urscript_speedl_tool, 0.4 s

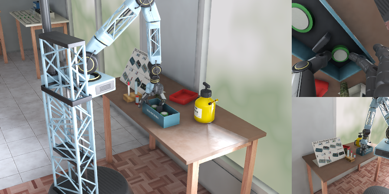R 57 1013 2123, 1 99 12, -96 -3 27, 45, tips 0 -36 176, 30 94 176, 0 33 178, -30 94 176. Base. Camera 1855, 0 41 91, 100 0 0

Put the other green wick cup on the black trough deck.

speedl(in_tool([0.001, -0.005, 0.000, 0.00, 0.00, 0.00]), a=5)
rq_move(175)
set_thumb([0.000, -0.017, 0.003])
set_index([0.000, 0.000, 0.000])
set_middle([0.000, 0.021, 0.004])
set_ring([0.000, 0.000, 0.000])
set_base([0.000, 0.000, 0.000])
